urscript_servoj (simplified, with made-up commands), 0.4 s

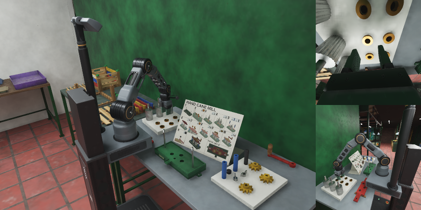R joints -27 41 99 0 40 24, 484 213 108, -1 -1 -100, 6 -100 1, 48. Torso joints 577. Base. Camera -403 -1252 918, 45 80 -40, 85 -51 -7
servoj([-0.4663, 0.7214, 1.7277, -0.0050, 0.7046, 0.4107])
rq_move(125)
set_torso([0.577])
set_base([0.000, 0.000, 0.0000])

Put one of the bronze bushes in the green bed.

servoj([-0.4664, 0.7751, 1.7220, -0.0045, 0.6513, 0.4100])
set_base([0.000, 0.000, -0.0004])
